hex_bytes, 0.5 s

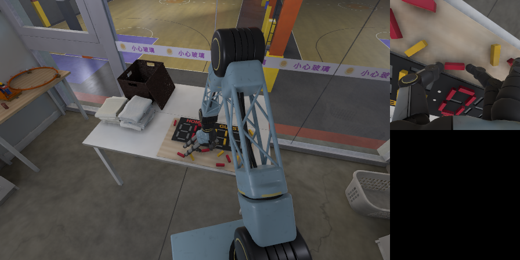R 65 894 680, 0 100 0, -98 0 -18, 51, tips 0 -38 176, 30 125 157, 0 36 178, -30 124 158. Camera 929, 0 73 68, 100 0 0

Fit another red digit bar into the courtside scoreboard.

7FE80180F800800800CB98008247F58007B183B8007C07F48007C9832
